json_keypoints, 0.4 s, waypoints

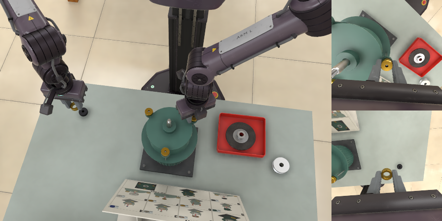R 469 -284 318, 0 0 -100, 2 -100 0, 25. L 413 80 229, 0 0 -100, -54 84 0, 24. Base. Camera 842 75 1178, -42 -8 -90, -16 99 -2
{"right": {"points": [468.7, -283.7, 438.4, 468.3, -261.5, 318.4, 469.0, -306.3, 318.4]}, "left": {"points": [413.1, 79.8, 348.7, 401.2, 98.6, 228.7, 425.0, 61.5, 228.7]}, "base": [0.0, 0.0, 0.000]}

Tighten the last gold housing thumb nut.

{"right": {"points": [468.7, -284.0, 438.4, 468.5, -268.0, 318.4, 469.0, -300.5, 318.4]}, "left": {"points": [413.0, 78.8, 348.8, 388.4, 90.3, 228.8, 437.4, 67.4, 228.7]}, "base": [-0.1, -0.1, 0.000]}
